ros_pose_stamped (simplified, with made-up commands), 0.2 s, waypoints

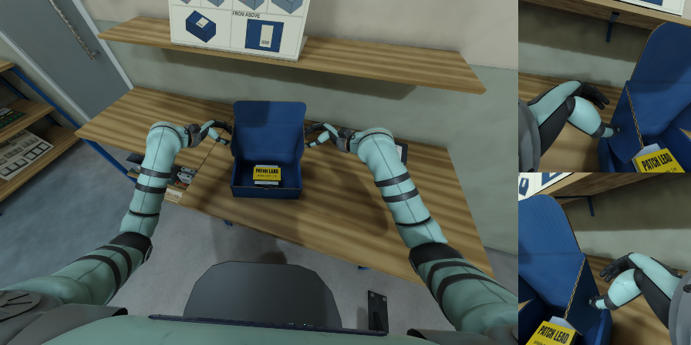R 551 -123 952, 7 81 -58, 100 -8 0, 39, tips 12 14 104, 18 65 106, 3 65 106. L 550 126 952, 8 -82 -57, -100 -10 0, 39, tips 11 -13 104, 18 -65 106, 3 -65 105. Base. Head 3 49. Camera 131 4 1364, 56 4 -83, 6 -100 -1
right_pose: {position: {x: 0.5506, y: -0.1228, z: 0.9523}, orientation: {x: -0.653, y: -0.602, z: -0.339, w: 0.310}}
right_gripper: {position: 0.0385}
right_thumb: {thumb_x: 0.0118, thumb_y: 0.0142, thumb_z: 0.1044}
right_index: {index_x: 0.0181, index_y: 0.0655, index_z: 0.1056}
right_middle: {middle_x: 0.0034, middle_y: 0.0652, middle_z: 0.1056}
left_pose: {position: {x: 0.5499, y: 0.1261, z: 0.9519}, orientation: {x: 0.656, y: -0.596, z: 0.342, w: 0.312}}
left_gripper: {position: 0.0394}
left_thumb: {thumb_x: 0.0112, thumb_y: -0.0134, thumb_z: 0.1041}
left_index: {index_x: 0.0180, index_y: -0.0655, index_z: 0.1055}
left_middle: {middle_x: 0.0034, middle_y: -0.0654, middle_z: 0.1054}
base: {forward: 0.0000, left: 0.0000, turn_left: 0.000}
head: {pan: 0.056, tilt: 0.855}

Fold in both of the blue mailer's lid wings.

right_pose: {position: {x: 0.5532, y: -0.0848, z: 0.9519}, orientation: {x: -0.653, y: -0.602, z: -0.340, w: 0.310}}
right_gripper: {position: 0.0069}
right_thumb: {thumb_x: 0.0140, thumb_y: 0.0352, thumb_z: 0.1001}
right_index: {index_x: 0.0171, index_y: 0.0500, index_z: 0.1029}
right_middle: {middle_x: 0.0034, middle_y: 0.0560, middle_z: 0.1038}
left_pose: {position: {x: 0.5529, y: 0.0885, z: 0.9517}, orientation: {x: 0.656, y: -0.596, z: 0.342, w: 0.313}}
left_gripper: {position: 0.0062}
left_thumb: {thumb_x: 0.0145, thumb_y: -0.0356, thumb_z: 0.0994}
left_index: {index_x: 0.0173, index_y: -0.0498, index_z: 0.1021}
left_middle: {middle_x: 0.0035, middle_y: -0.0553, middle_z: 0.1030}
base: {forward: 0.0005, left: -0.0008, turn_left: 0.000}
head: {pan: 0.063, tilt: 0.858}
